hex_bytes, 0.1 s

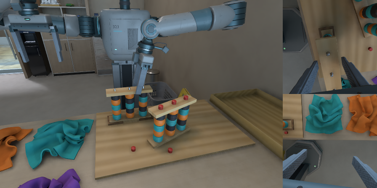R -413 183 628, 0 100 0, -99 0 -11, 128. L -17 312 621, -20 98 -5, 24 0 -97, 65. Base. Camera 495, 1 48 87, 100 -2 0

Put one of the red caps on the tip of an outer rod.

8008008008008008000007E780C7C97FC8027E47D4800800800
